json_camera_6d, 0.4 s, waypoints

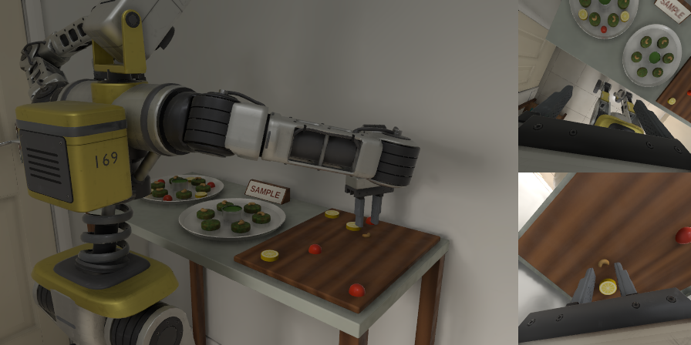R 268 118 1070, 0 96 27, -92 11 -38, 36. L -338 -167 1085, 6 92 40, 92 10 -37, 110. Base. Camera 462, 0 -96 -27
{"right": {"position": [0.268, 0.118, 1.070], "rotation": [0.393, 0.252, -0.884, -0.919, 0.105, -0.379], "gripper": 0.036}, "left": {"position": [-0.338, -0.167, 1.085], "rotation": [0.382, -0.389, 0.839, 0.922, 0.101, -0.373], "gripper": 0.110}, "base": [0.000, 0.000, 0.000]}

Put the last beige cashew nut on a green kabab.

{"right": {"position": [0.269, 0.123, 1.070], "rotation": [0.399, 0.244, -0.884, -0.917, 0.112, -0.383], "gripper": 0.036}, "left": {"position": [-0.338, -0.167, 1.085], "rotation": [0.382, -0.388, 0.839, 0.922, 0.101, -0.373], "gripper": 0.110}, "base": [0.000, 0.000, 0.000]}
